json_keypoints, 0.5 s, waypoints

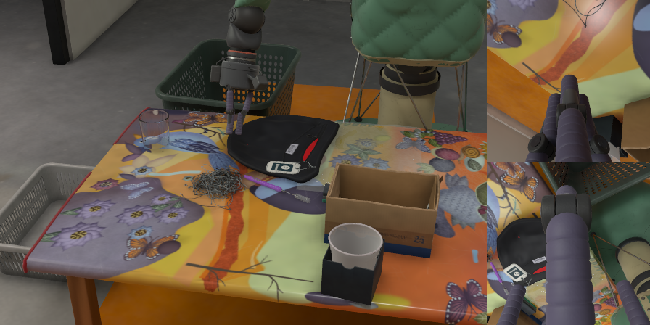R 488 84 364, 0 0 -100, 0 -100 0, 102. L 397 591 191, 6 39 -92, -36 -85 -39, 13. Camera 89 1909 911, 18 -84 -51, -98 -20 -2
{"right": {"points": [488.3, 83.9, 483.5, 488.1, 144.6, 363.4, 488.1, 22.7, 363.6]}, "left": {"points": [389.3, 543.6, 301.3, 391.1, 577.2, 184.9, 402.8, 604.8, 197.6]}}

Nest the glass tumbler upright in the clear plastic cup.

{"right": {"points": [488.0, 83.7, 483.6, 487.9, 144.6, 363.5, 487.9, 22.6, 363.6]}, "left": {"points": [547.2, 425.8, 308.0, 548.7, 438.1, 187.5, 568.8, 462.7, 194.7]}}
